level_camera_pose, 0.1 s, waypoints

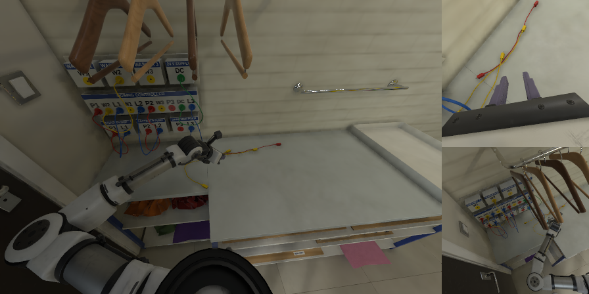R -6 483 485, 43 71 57, 77 4 -63, 32. Base. Camera 610, 0 67 75, 100 0 0
R498621371543571557577504437032 B500500500

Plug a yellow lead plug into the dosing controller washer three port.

R507635385549571551571502430032
